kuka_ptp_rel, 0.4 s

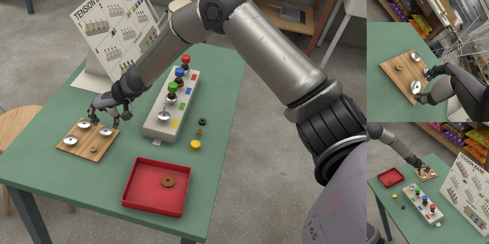R joints 131 39 -20 89 -71 8 48, 493 -463 55, 0 0 -100, 94 -34 0, 42, tips 12 12 104, 20 66 105, 5 67 105, -8 34 55. Torso joints 775. Base. Camera 399 200 724, -13 -70 -70, -99 9 10

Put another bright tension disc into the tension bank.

PTP_REL {A1 -1.02, A2 -0.05, A3 0.17, A4 -0.54, A5 0.40, A6 0.51, A7 -0.07}
GRIP(42.7)
